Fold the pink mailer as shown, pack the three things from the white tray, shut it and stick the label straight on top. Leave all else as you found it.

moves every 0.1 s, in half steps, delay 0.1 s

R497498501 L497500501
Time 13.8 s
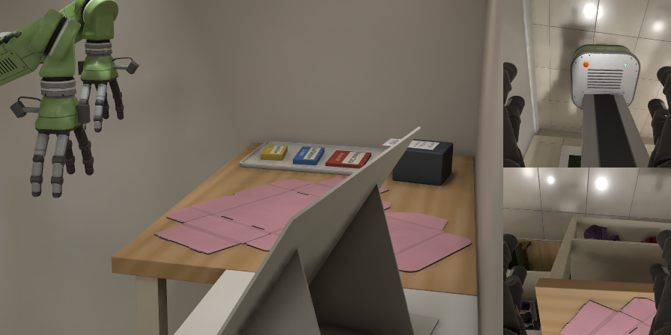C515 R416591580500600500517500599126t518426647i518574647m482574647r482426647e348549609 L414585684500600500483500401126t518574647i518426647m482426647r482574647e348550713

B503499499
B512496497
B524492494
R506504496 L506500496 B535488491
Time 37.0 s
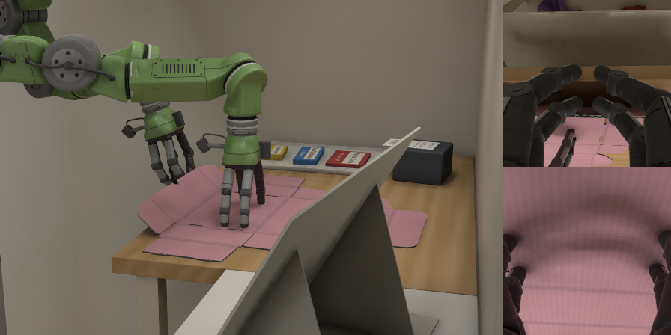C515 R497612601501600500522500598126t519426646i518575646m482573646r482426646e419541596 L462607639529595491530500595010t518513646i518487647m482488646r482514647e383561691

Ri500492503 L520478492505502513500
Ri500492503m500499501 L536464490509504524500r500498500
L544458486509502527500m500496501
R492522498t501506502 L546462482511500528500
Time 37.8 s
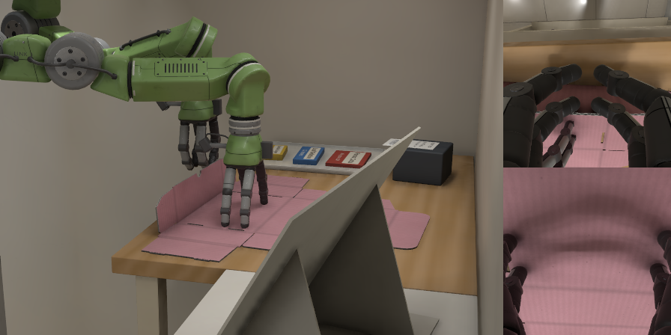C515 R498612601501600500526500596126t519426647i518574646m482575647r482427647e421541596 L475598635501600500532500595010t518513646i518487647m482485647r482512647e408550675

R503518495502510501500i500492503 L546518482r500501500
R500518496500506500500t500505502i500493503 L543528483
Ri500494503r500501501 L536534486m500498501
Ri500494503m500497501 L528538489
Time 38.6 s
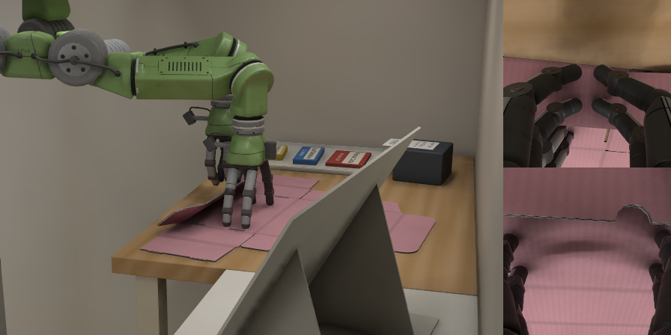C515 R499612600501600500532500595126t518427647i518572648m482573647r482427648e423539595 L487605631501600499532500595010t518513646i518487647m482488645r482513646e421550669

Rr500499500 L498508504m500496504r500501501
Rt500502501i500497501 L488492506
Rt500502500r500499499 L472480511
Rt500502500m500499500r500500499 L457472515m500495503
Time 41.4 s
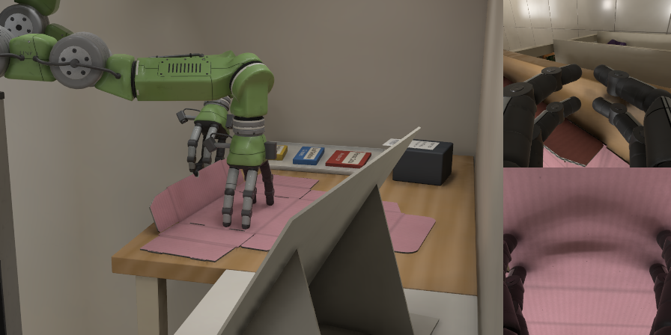C515 R499612600501600500532500595126t519426647i518573647m482574646r482426647e422541599 L473609663482581444526559577010t518513646i518487647m482486647r482514647e408554693

R488518501500496500500t500502501i500502499r500501499 L484500497500496500500 B504512489
R488518501500496500500 L486502498499496502500 B503510491
Rt499502501 L488500497 B502507493
L493500497500498500500 B502504496
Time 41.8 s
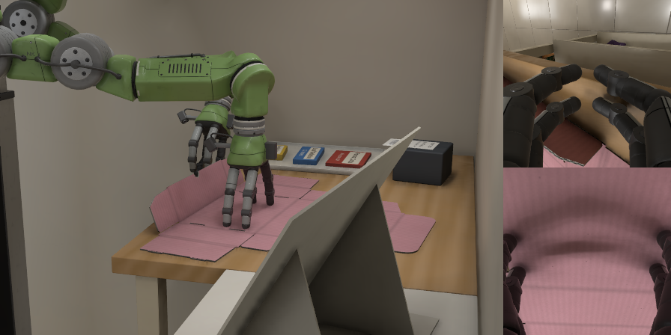C515 R499612600500600500532500595126t519426647i518574647m482574646r482426646e422542602 L473609664481581444526559577010t518513646i518487647m482486647r482514647e408554696

hold
R494518499r500501501
R496518500500500500500
hold
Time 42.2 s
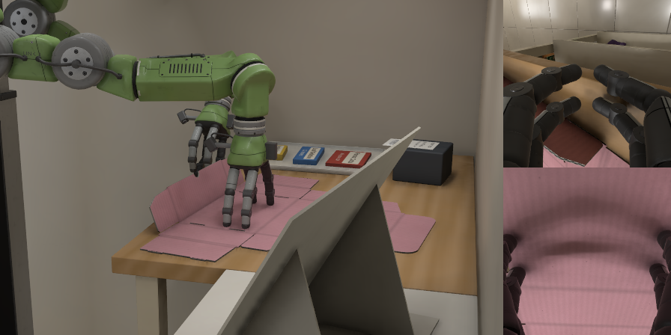C515 R499612600500600500532500595126t518426647i518574647m482574646r482425646e423541602 L473609663482581444526559577010t518513646i518487647m482486647r482514647e408554696

Rm500500501r500502501
L500500500
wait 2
R500500500 L533502505500510500500
L566502509500518500500
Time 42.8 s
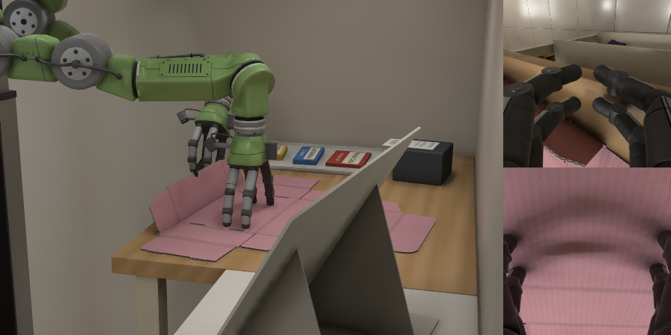C515 R499612600500600500532500595126t518426647i518574647m482574647r482426646e423542602 L473609663482581444526559577010t518513646i518487647m482486647r482514647e408554696

Rm500499500 L582500499
R500502500i500499500r500500501 L577500481500504500500
Rt501500500r500500501 L567500470
Rm500499500r500501500 L562498463
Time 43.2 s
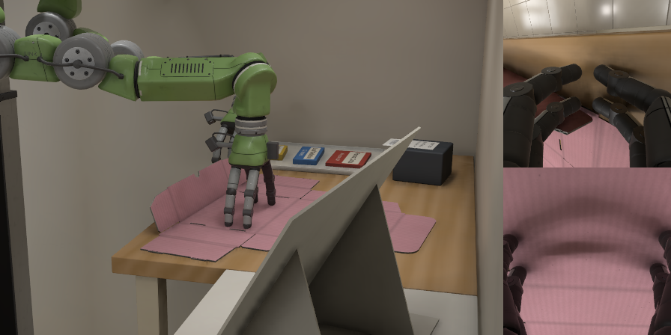C515 R500612600500600500532500595126t518427647i518575646m482574647r482426647e423541602 L488610663476580446532560574010t518513646i518487647m482486647r482514647e426553696

Rr500501500 L554498452
L549498444
Ri500499501 L545498433
Rm500499500 L537498427
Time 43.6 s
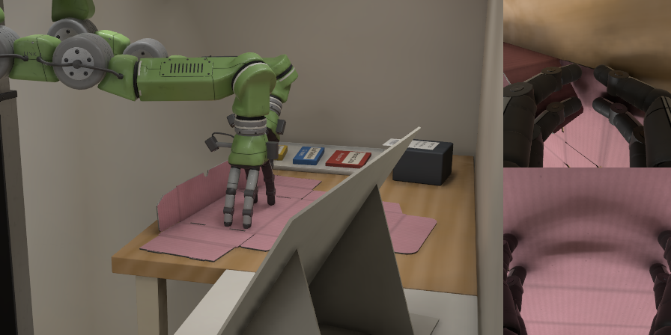C515 R500612600500600500532500595126t519427647i518575646m482574647r482426647e423541602 L501610654476580446532560574010t518513646i518487647m482487647r482514647e439552693

Rt500499500 L515498427
L490498433
L468500441
Rt499499499 L454500447
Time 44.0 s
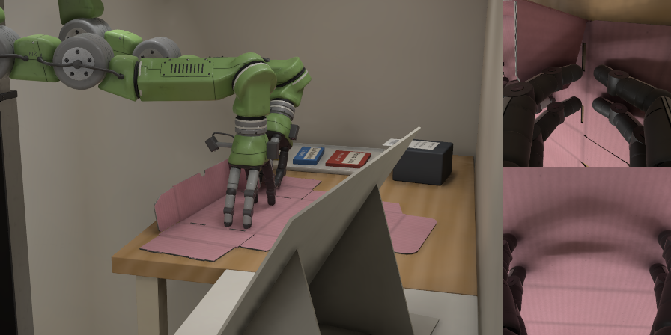C515 R500612600500600500532500595126t519426647i518574647m482574646r482426647e423541602 L506610639476581446532559574009t518513646i518488646m482487647r482514647e445551688

L443500462i500499500
Rr500500499 L440498476
L456498490i500498501
Ri500498500 L482500500
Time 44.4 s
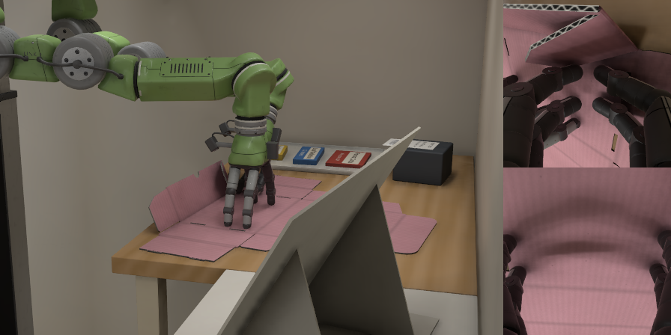C515 R500612600500600500532500595126t518425646i518575647m482574646r482426647e423541602 L495610631477581446532559574009t518513646i518488646m482487647r482514647e435553686

Rm500499501 L523500511
Rt501500500r500500501 L558496523501502498500
L573486541515504492500i500500499
Rt501501501r500501501 L576480554528510482500
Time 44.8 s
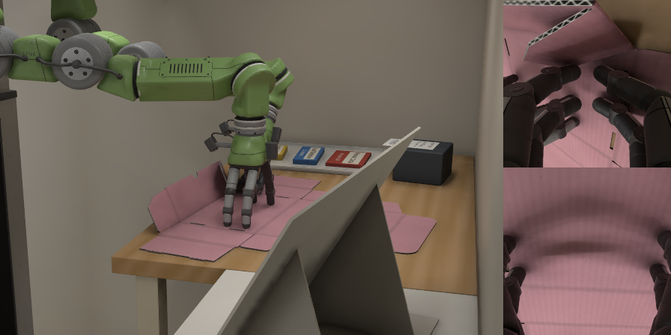C515 R500612600500600500532500595126t518425646i518574646m482574647r482426646e423541602 L499609633477581446533559574011t518513646i518486647m482487647r482514647e439552686

L573480546529530476500
Ri500499501 L569486533524552474500
L565490522517568473500
Rt500501500 L561494516513578473500
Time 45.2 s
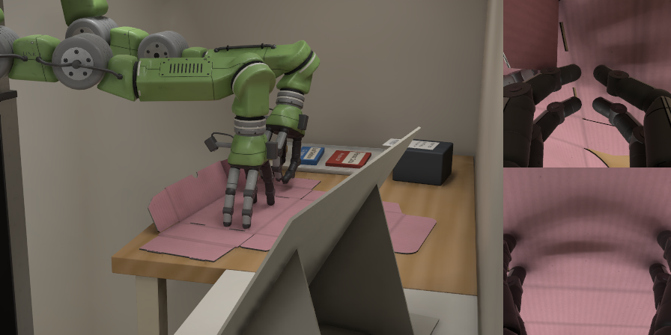C515 R500612600500600500532500595126t519425647i518574646m482574647r482426647e422541602 L514606643480592466556539573010t518513646i518486646m482487647r482514647e452546683

L559494510511586472500
L560494509511588472500
L558494508511588472500
Rt500501500 L557496510509588471500
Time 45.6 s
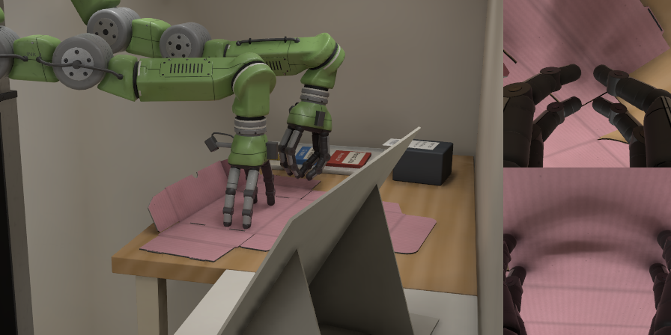C515 R500612600500600500532500595126t519425646i518574647m482574647r482426647e422541602 L528606647483597485593521529011t518513646i518486646m482487647r482514647e464541678

L557496510508588473500
Rt500502501 L553500510509582476500
L533516505507554481500
L509534500
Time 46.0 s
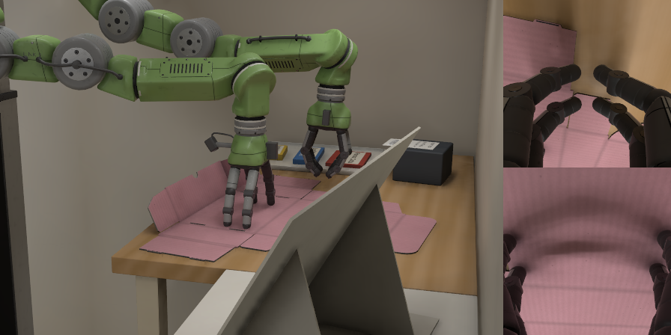C515 R500612600500600500532500595126t519426646i518574647m482574647r482426647e422541602 L541606649495600498595504469011t518513646i518486646m482487647r482514647e470538674

Rm500499500 L496536498
L495528496
L493514488
Rt499501500 L489502481
